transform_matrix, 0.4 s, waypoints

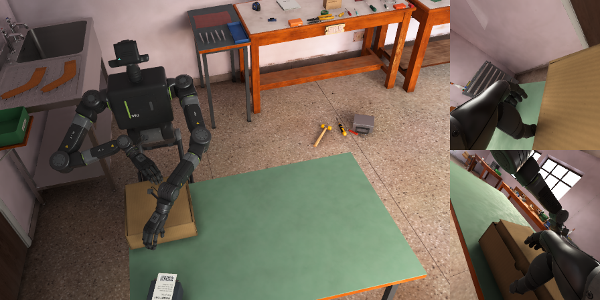R 355 9 123, 35 21 -91, 72 56 41, 89, tips 15 -6 124, 21 99 125, 4 99 125, -13 100 121, -28 99 105. L 689 -8 93, 22 -3 -98, -65 74 -17, 61, tips 15 -9 125, 21 -85 126, 4 -85 125, -13 -85 121, -28 -87 109. Base. Camera 1712 236 1499, -73 7 -68, 17 98 -8
right matrix: -0.599 0.720 0.350 0.355 0.799 0.562 0.212 0.009 -0.044 0.407 -0.913 0.123; gripper: 0.089; thumb: 0.015 -0.006 0.124; index: 0.021 0.099 0.125; middle: 0.004 0.099 0.125; ring: -0.013 0.100 0.121; little: -0.028 0.099 0.105
left matrix: -0.727 -0.652 0.217 0.689 -0.673 0.739 -0.034 -0.008 -0.139 -0.171 -0.976 0.093; gripper: 0.061; thumb: 0.015 -0.009 0.125; index: 0.021 -0.085 0.126; middle: 0.004 -0.085 0.125; ring: -0.013 -0.085 0.121; little: -0.028 -0.087 0.109
base: 0.000 0.000 0.000

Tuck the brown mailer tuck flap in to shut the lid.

right matrix: -0.599 0.721 0.349 0.355 0.800 0.563 0.210 0.009 -0.045 0.405 -0.913 0.112; thumb: 0.015 -0.005 0.124; ring: -0.013 0.099 0.122; little: -0.028 0.100 0.105
left matrix: -0.727 -0.652 0.217 0.689 -0.673 0.739 -0.033 -0.008 -0.139 -0.170 -0.976 0.092; thumb: 0.016 -0.009 0.125; little: -0.027 -0.086 0.109
